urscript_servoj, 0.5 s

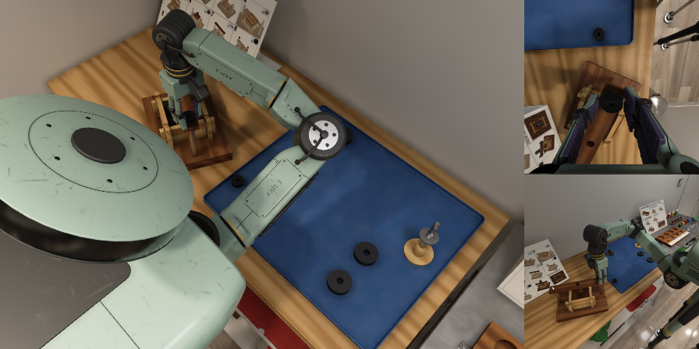R joints 8 106 -64 110 -65 107 -157, 486 313 198, 1 0 -100, -100 6 -1, 41. Torso joints 610. Base. Camera 54 -348 1046, 42 39 -82, 70 -71 2
servoj([0.1444, 1.8505, -1.1189, 1.9268, -1.1419, 1.8742, -2.7390])
rq_move(168)
set_torso([0.610])
set_base([0.000, 0.000, 0.0000])

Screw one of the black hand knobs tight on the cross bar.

servoj([0.1453, 1.8511, -1.1193, 1.9268, -1.1409, 1.8730, -2.7325])
rq_move(198)
set_base([0.000, 0.000, 0.0003])
